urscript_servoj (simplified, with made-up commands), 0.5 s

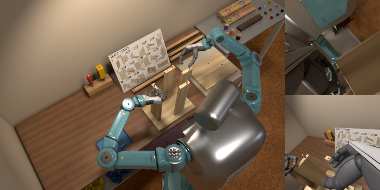R joints 78 52 -39 109 -75 79 -114, 434 -134 1253, -36 73 -58, 93 25 -27, 38, tips 15 20 124, 21 74 125, 4 73 125. L joints 85 60 -78 118 -20 42 24, 405 55 1198, 50 -85 -18, 86 51 -3, 0, tips 19 -38 106, 19 -54 108, 6 -45 63. Torso joints 349. Base. Camera -164 540 2397, 43 -27 -86, -57 -82 -2
right: servoj([1.3673, 0.9078, -0.6848, 1.8985, -1.3075, 1.3760, -1.9876])
right: rq_move(153)
right: set_thumb([0.015, 0.020, 0.124])
right: set_index([0.021, 0.074, 0.125])
right: set_middle([0.004, 0.073, 0.125])
left: servoj([1.4883, 1.0553, -1.3645, 2.0643, -0.3502, 0.7270, 0.4168])
left: rq_move(255)
left: set_thumb([0.019, -0.038, 0.106])
left: set_index([0.019, -0.054, 0.108])
left: set_middle([0.006, -0.045, 0.063])
set_torso([0.349])
set_base([0.000, 0.000, 0.0000])

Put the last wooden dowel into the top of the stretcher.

right: servoj([1.3677, 0.9065, -0.6855, 1.8961, -1.3080, 1.3765, -1.9888])
right: set_thumb([0.015, 0.019, 0.124])
left: servoj([1.4742, 1.0555, -1.3656, 2.0631, -0.3509, 0.7255, 0.4030])
left: set_thumb([0.021, -0.048, 0.102])
left: set_index([0.021, -0.043, 0.100])
set_base([0.000, 0.000, 0.0001])
